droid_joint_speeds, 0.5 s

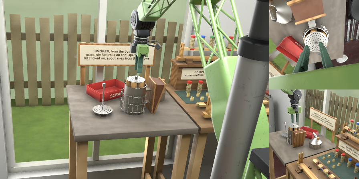R joints -7 33 95 0 52 -83, 861 95 202, 0 0 -100, -100 0 0, 30. Torso joints 575. Base. Camera -446 497 681, 88 -27 -39, -25 -96 9

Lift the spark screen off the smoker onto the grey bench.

[-0.02, -0.01, 0.02, 0.00, -0.01, 0.02, 0.72, 0.000, 0.000, 0.000, 0.000]
